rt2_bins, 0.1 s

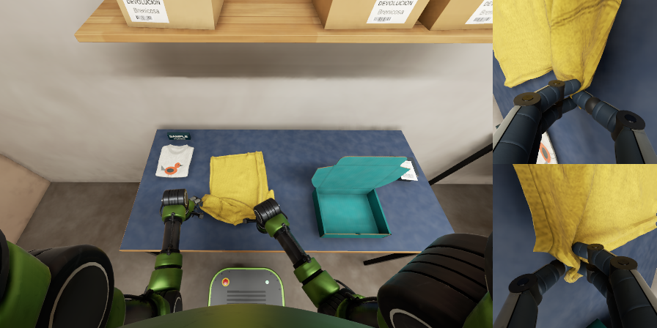R 406 -65 70, 57 5 -82, 82 7 57, 0, tips 0 -7 147, 12 6 148, -12 4 148. L 447 227 62, 52 -24 -82, -74 35 -57, 0, tips 0 6 143, 12 -2 146, -12 -3 146. Base. Head 0 58. Camera 101 1 980, 53 0 -85, 0 -100 0

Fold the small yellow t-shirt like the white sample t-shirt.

0 122 128 124 128 131 128 255 128 128 128 128 128 128 128 128 128 123 128 125 129 131 128 255 128 128 128 128 128 128 128 128 128 128 128 128 128 128
